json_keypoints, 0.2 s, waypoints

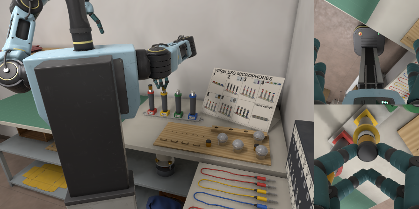R 583 -317 981, -3 0 -100, -94 -34 2, 17, tips 18 -16 130, 19 18 131, -19 5 126, -19 -4 126. L 482 38 1339, 0 0 -100, 0 -100 0, 112, tips 19 66 131, 19 -66 131, -19 -66 131, -19 66 131. Base. Camera -713 -133 1441, 91 -11 -40, -14 -99 -6
{"right": {"points": [586.2, -317.5, 1101.5, 600.6, -311.0, 981.1, 565.7, -323.6, 981.9], "thumb": [18.3, -15.7, 129.8], "index": [18.6, 17.6, 130.8], "middle": [-18.6, 5.3, 126.3], "ring": [-18.6, -4.0, 125.7]}, "left": {"points": [482.2, 37.5, 1458.5, 482.0, -28.1, 1338.4, 482.0, 103.6, 1338.7], "thumb": [18.6, 66.1, 131.0], "index": [18.6, -66.1, 131.0], "middle": [-18.6, -66.1, 131.0], "ring": [-18.6, 66.1, 131.0]}, "base": [0.0, 0.0, 0.000]}

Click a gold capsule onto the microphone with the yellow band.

{"right": {"points": [585.5, -317.9, 1095.5, 593.0, -314.1, 975.3, 572.1, -321.7, 975.8], "thumb": [18.4, 14.7, 112.0], "index": [18.6, -29.3, 93.8], "middle": [-18.6, -26.5, 100.4], "ring": [-18.6, 26.8, 99.8]}, "left": {"points": [482.4, 37.9, 1458.4, 482.3, -27.9, 1338.3, 482.3, 103.8, 1338.4]}}
